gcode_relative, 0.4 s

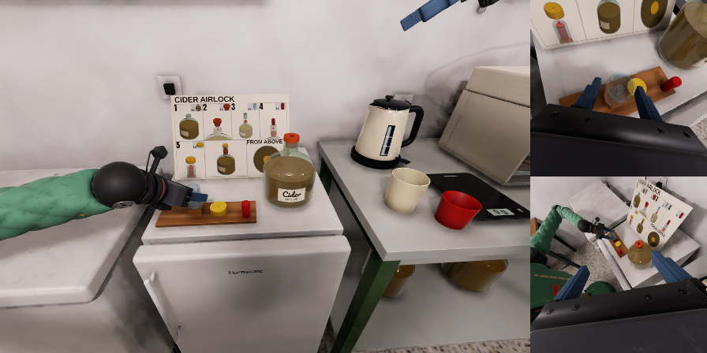R 585 -288 476, 23 77 -60, 93 -35 -9, 110. L 644 162 79, 66 -41 -63, -53 -85 0, 60. Base. Camera 149 -6 457, 83 -5 -55, -6 -100 0

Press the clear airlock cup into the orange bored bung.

T2 G91 G1 X0.1 Y-0.1 Z0.8 A0.0 B0.0 C0.0 S30.7
